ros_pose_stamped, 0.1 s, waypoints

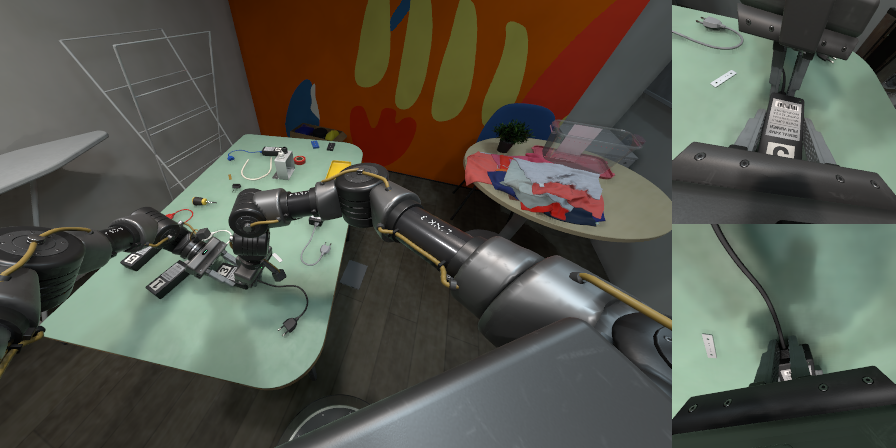R 532 91 16, 15 19 -97, -80 59 0, 15. L 560 142 26, -49 -66 -57, -80 60 0, 50. Base. Head -19 46. Camera 126 -25 612, 66 -22 -72, -32 -95 0
right_pose: {position: {x: 0.5320, y: 0.0906, z: 0.0162}, orientation: {x: -0.447, y: 0.886, z: 0.054, w: 0.109}}
right_gripper: {position: 0.0146}
left_pose: {position: {x: 0.5598, y: 0.1424, z: 0.0257}, orientation: {x: 0.397, y: -0.792, z: 0.207, w: 0.415}}
left_gripper: {position: 0.0497}
base: {forward: 0.0000, left: 0.0000, turn_left: 0.000}
head: {pan: -0.326, tilt: 0.801}

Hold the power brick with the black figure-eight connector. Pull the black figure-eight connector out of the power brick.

right_pose: {position: {x: 0.5161, y: 0.0748, z: 0.0162}, orientation: {x: -0.453, y: 0.883, z: 0.058, w: 0.109}}
right_gripper: {position: 0.0073}
left_pose: {position: {x: 0.5610, y: 0.1435, z: 0.0228}, orientation: {x: 0.404, y: -0.788, z: 0.214, w: 0.412}}
left_gripper: {position: 0.0397}
